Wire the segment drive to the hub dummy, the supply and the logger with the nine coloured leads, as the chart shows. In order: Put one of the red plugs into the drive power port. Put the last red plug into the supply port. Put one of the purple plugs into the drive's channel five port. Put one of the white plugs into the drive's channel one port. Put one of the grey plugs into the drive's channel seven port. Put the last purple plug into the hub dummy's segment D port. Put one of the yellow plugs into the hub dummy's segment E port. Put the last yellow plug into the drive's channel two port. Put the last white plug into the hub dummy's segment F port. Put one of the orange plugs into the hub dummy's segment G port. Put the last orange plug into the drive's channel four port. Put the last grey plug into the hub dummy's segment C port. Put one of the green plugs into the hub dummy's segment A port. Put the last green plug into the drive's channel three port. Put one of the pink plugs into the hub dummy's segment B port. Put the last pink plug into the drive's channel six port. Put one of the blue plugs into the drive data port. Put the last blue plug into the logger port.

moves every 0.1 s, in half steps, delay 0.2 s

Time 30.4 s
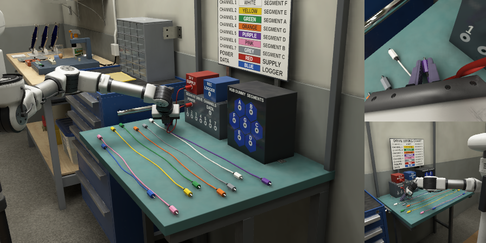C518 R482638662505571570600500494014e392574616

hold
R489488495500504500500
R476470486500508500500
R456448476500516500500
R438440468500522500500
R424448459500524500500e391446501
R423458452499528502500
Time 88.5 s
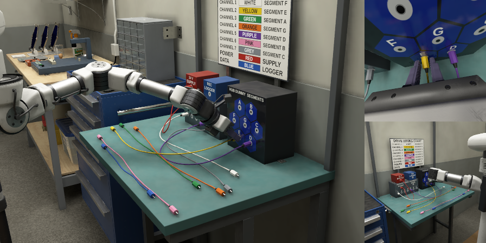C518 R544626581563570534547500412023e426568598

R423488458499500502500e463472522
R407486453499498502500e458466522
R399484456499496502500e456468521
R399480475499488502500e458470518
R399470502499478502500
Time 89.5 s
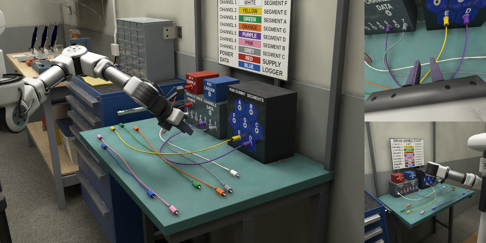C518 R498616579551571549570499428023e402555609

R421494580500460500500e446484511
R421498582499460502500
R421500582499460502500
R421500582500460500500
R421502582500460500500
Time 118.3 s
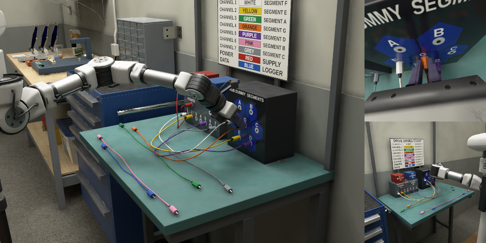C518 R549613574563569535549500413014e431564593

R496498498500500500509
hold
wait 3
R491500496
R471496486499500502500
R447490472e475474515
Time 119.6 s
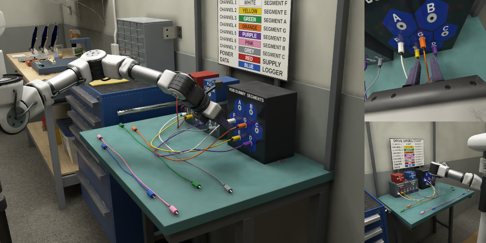C518 R530610565562570535549500413023e421557599

R402496528499470502500
R412500553499464502500
R422504569499462502500
R430506575499462502500
R435506580500462500500e459490516
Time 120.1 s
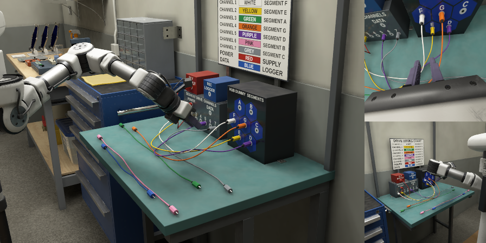C518 R505608570552571548568500427023e409552605

R436508582500462500500
R438508583500462500500
R438510583499462502500
R439510584501462503500
R439510584502462501500
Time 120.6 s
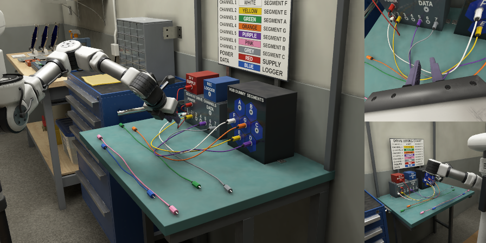C518 R488610591533571562589499454023e397551610

R441508585500462500500
R440510587500462500500
R441510585500462500500
R440512582500462500500
R441512580500464500500
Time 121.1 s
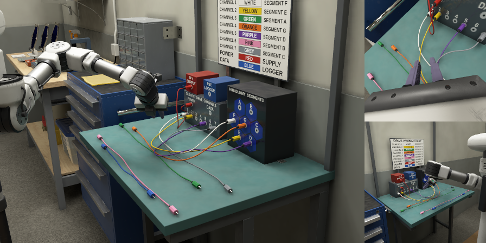C518 R474612612512571569599500483023e388552612

R441516580500464500500
R443518581500462500500
R445520578500462500500
R448528566502466501500
R459542549502470501500
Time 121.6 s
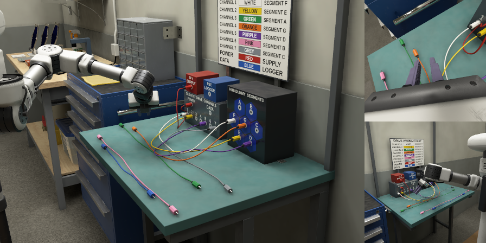C518 R456617636485571569598499521023e378556615

R472548531500476500500
R486546511500484500500e514518502
R494534499500490500500e514498498
R499514497e510494498
R500502500
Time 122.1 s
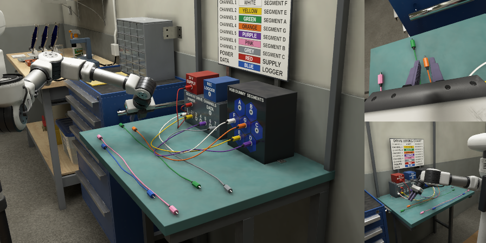C518 R448627645471571564591500542023e379561616

hold
hold
R494510508
R489522517
R489534519
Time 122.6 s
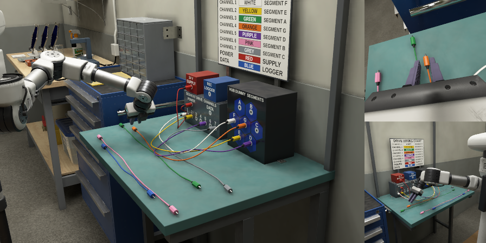C518 R448629645470571564590500543023e380561616

R494538513
R497532505
R499522502
hold
R500504500
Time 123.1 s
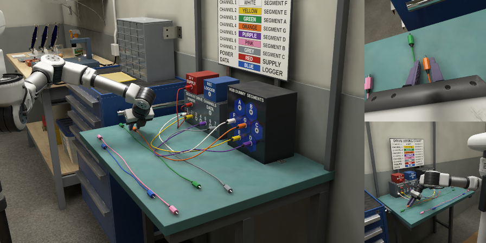C518 R446637648470571564590500543023e379565617

R500504500500500500477
hold
hold
hold
hold
hold
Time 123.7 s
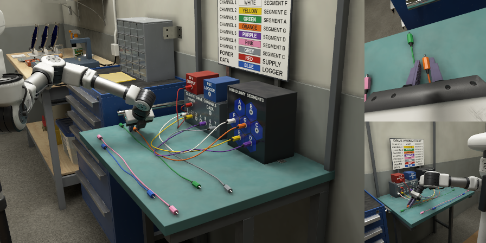C518 R446638648469571564590500544015e379565617

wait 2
R504484502500508500500
R506460501500516500500
R508434497500526500500
R511426490500532500500
R515440478500536500500
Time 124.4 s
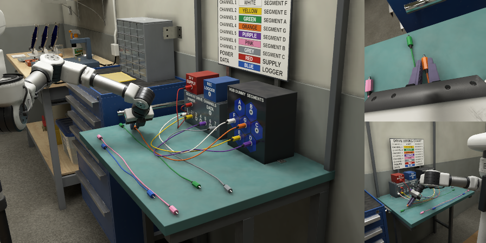C518 R447634648473570566592500538014e377562617

R517458466500536500500
R519472456500536500500
R522480451500536500500e471500499
R521488448499538502500e471520504
R522492446499536502500e476516504
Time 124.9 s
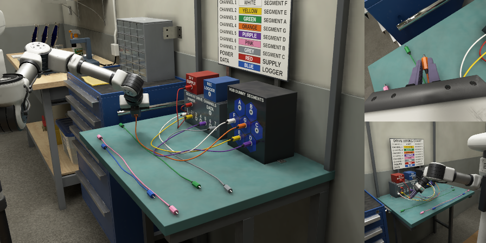C518 R451620641495571571600500507014e368552614

R525494448500536500500e482502500
R528496451500536500500e487496498
R529500458500538500500e486498498
R533502465500538500500
R536506475500536500500
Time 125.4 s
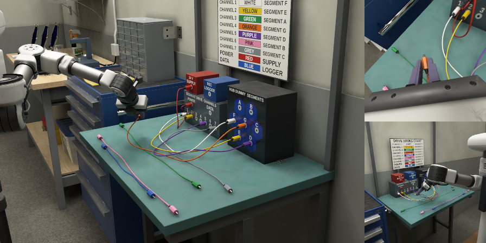C518 R457617627518571568597500474014e363554615

R540508482498536499500
R543512490498536499500
R546514498500538500500
R552516507500538500500
R555518515500536500500e505516504
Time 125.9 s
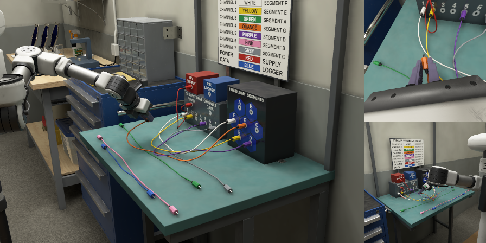C518 R468619621542571557580500440014e360557615

R561520521500536500500e511514505
R570522525501536498500e519518507
R580524532499534497500e537518507
R588522538498528499500e555520506
R586516542500516500500e564520504
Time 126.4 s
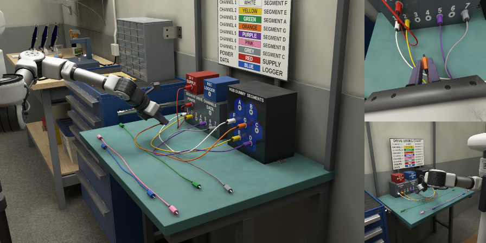C518 R485625626558571540556500417014e365561617

R577514539e568522502
R560510531e556514498
R542506523
R521502512500500500500
R507500503
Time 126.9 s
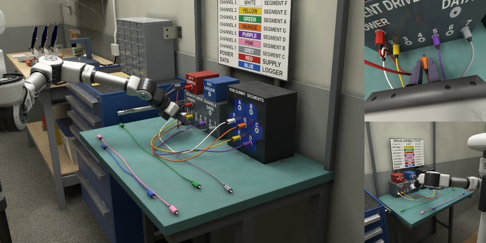C518 R504629635562571534547500412014e381565617

hold
hold
hold
R511500505
R522500510501500498500
R523500511
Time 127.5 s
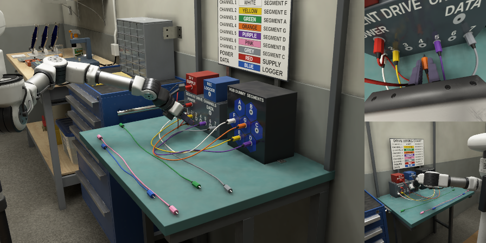C518 R506629636562571533547500412014e382566617

R519500511
R515498510
R514498507
R514500509
R514500507
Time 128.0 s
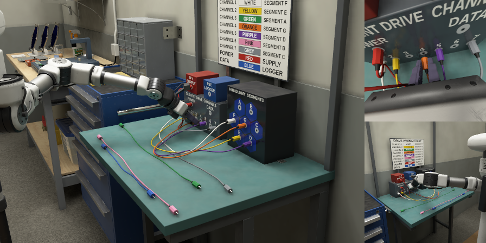C518 R511629639563570533547500412014e386567616

R515500510
R517500511
R515500510
hold
hold
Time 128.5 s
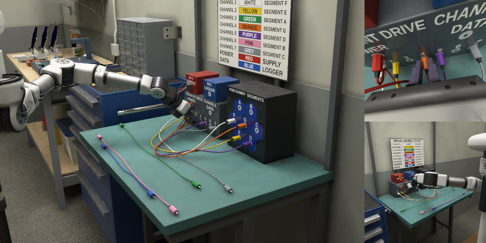C518 R513629640562571533547500412014e389568616

R504498502
R498498499
R496498498
hold
hold
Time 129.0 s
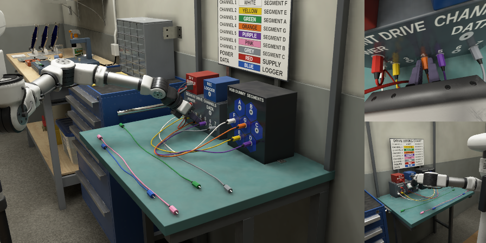C518 R514629640563570534547500412014e389568616

R496498498500500500510
R496498498500500500509
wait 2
R489498495
R472496484
R445492471
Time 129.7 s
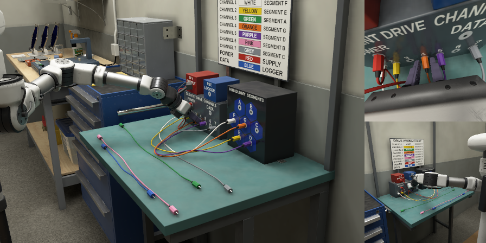C518 R513629640563570534547500412023e387567616

R422488460499500502500e427472505
R411486450499502502500e420468501
R410486443499504502500e415468497
R424480432500512500500
R444468418500522500500
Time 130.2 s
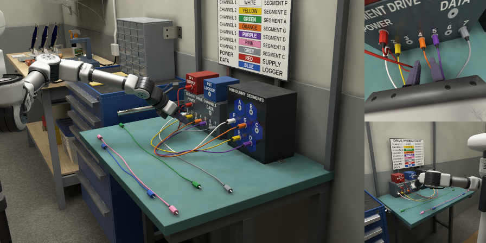C518 R498626632562571533547500412023e373562617

R471462408499530502500
R497464405499536502500e488462488
R516472403499540502500
R526482404500540500500e518510504
R533488405498538499500e529526509
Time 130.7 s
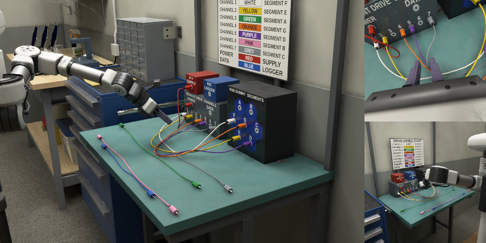C518 R486618610568571520528500404023e360554614

R537494405498538499500
R539494406500538500500
R539498406500538500500
R541500406500538500500
R543500405500538500500
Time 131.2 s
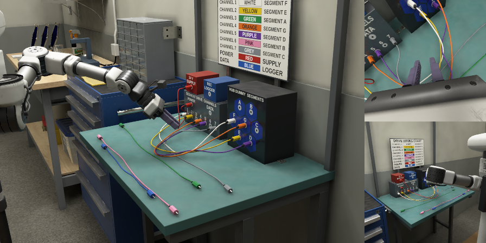C518 R495615583570571493489500401023e371556616

R543500405500538500500
R543500405499538502500
R543502405500538500500
R543502405498538499500
R543504407498536499500
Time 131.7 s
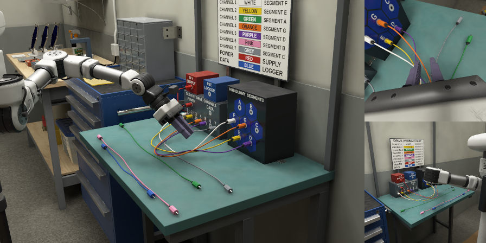C518 R505615560564571471459500409023e387561615

R543506407500536500500
R543506407500538500500
R542508409500538500500
R541510411500538500500
R540514413500536500500
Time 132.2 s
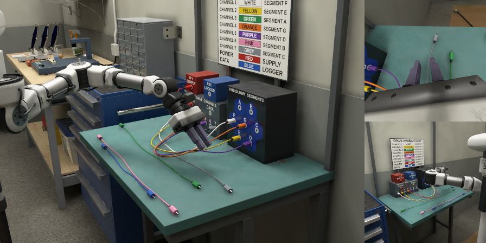C518 R517616535551571451430500428023e409571609

R535524424500534500500
R526536442501532498500
R516542463499524497500
R506544483498516499500
R500534496500508500500
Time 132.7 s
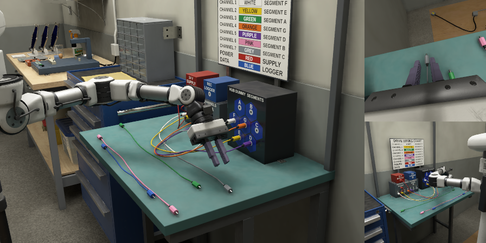C518 R527623513530571436410500457023e431584595

R500516500
hold
R500500500500500500500
hold
hold
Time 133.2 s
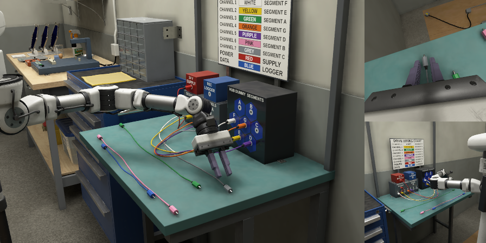C518 R527629512527571435408500462023e432588594

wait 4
R506510492
R511522486
R512534484
R508538488
R503532495
R503522499
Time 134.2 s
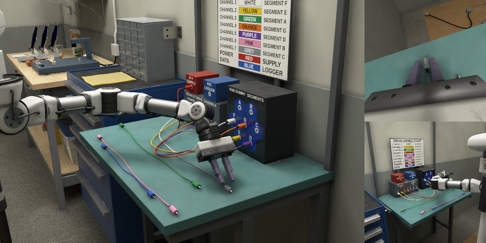C518 R529635509527571435407500462023e434591591

R502512501
R500504500
hold
R500502500500500500477
hold
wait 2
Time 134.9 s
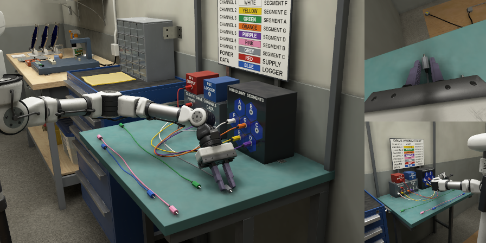C518 R529638509527570434408500462022e434593591

hold
hold
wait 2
R504488502502492501500
R505470503500482500500
R508446506500472500500
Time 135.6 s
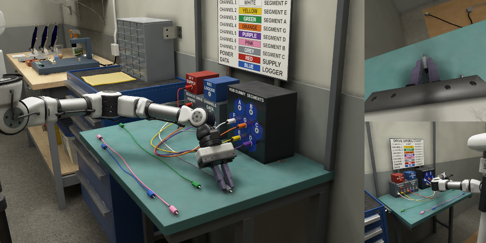C518 R530637509528571435408500460014e434591591

R509436509500466500500
R508440515500462500500
R507452523500462500500
R507462532500462500500
R506468534500462500500
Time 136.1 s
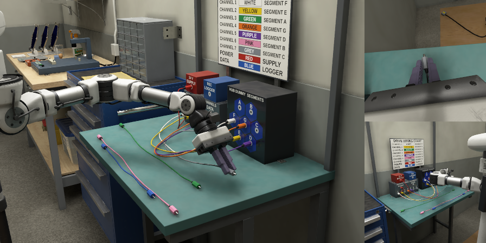C518 R532624512545571445423500437014e432579594

R505474536500462500500
R505478540500460500500
R504480542500460500500
R501482543500462500500
R501484545500462500500
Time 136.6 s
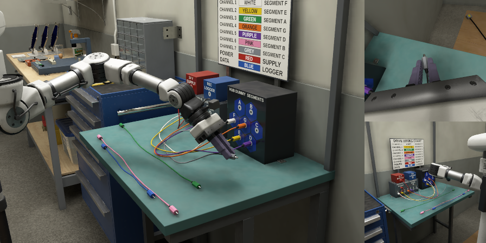C518 R533616523562571467453500412014e426558596

R502486546500460500500
R505488545500460500500e498504504
R507488546500462500500e501518507
R509490546500462500500
R511490545500460500500
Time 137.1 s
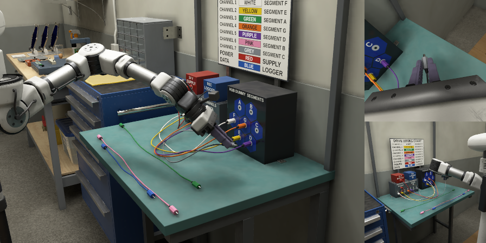C518 R534613533569571488483500402014e424553596

R514490545500460500500
R518494546500462500500
R527500546500462500500
R536504546500462500500
R542506542501464498500
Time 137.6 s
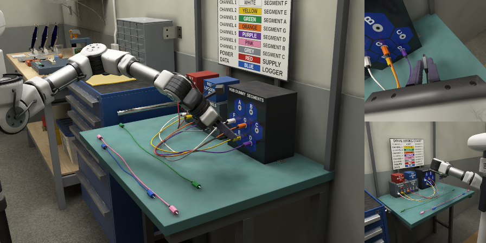C518 R539611547569571515521500402014e428553593

R542508538501468498500
R535508528500474500500
R525506521500482500500
R514504511
hold
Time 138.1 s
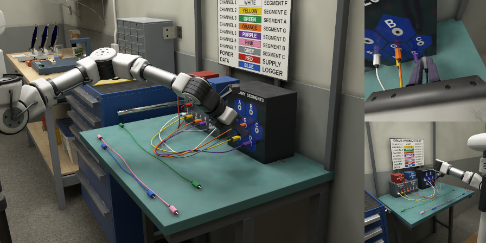C518 R548612555563571532545500411014e435556586

R500500500500500500500
hold
R502500501
R511500505501498498500
R518500509502498496500
R522498510
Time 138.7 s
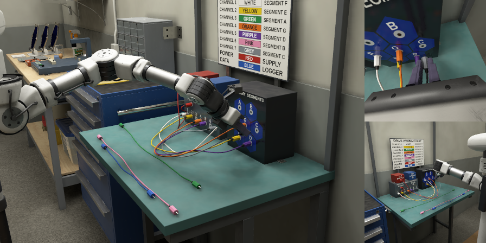C518 R550613557562570534548500412014e437557584

R518498509
R515498510
R514500507
R514500507
R514498507
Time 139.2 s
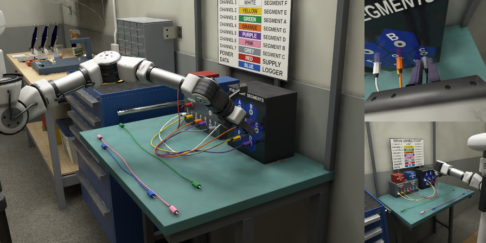C518 R554613559563570534548500412014e439558583

R517498511
R519498511
hold
hold
R504498502
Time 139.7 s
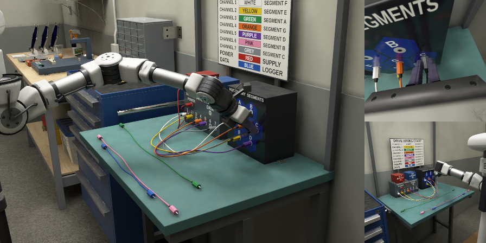C518 R556613560562571534548500412014e440559581

R498498499
hold
hold
R497498501500498500510
R497498501501498498509
hold
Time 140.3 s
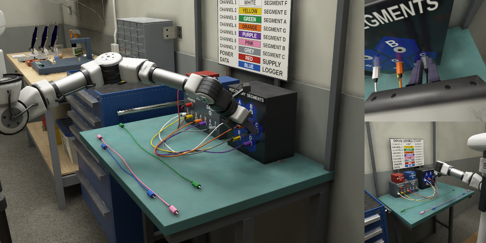C518 R556613560563570534548500412014e440559582

R498498499500500500500
R497498496
R485488490
R468474483499502502500
R451466472499514502500e466462524
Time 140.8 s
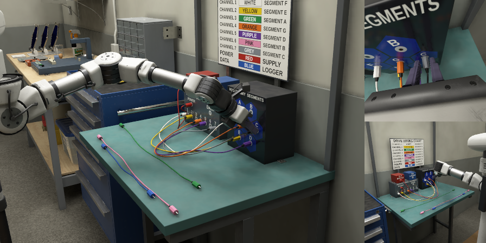C518 R555612560563570535548500412023e439558582

R440468464499526502500
R442478463501534503500
R450488465499536502500
R458498468499538502500
R459504469500538500500
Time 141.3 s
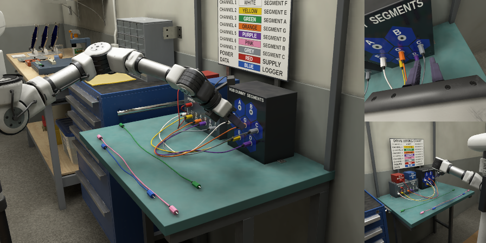C518 R542605552568570522530500405023e428551591

R462506468500538500500
R463510467500538500500
R464512465499538502500
R463514467499538502500
R463514467500538500500
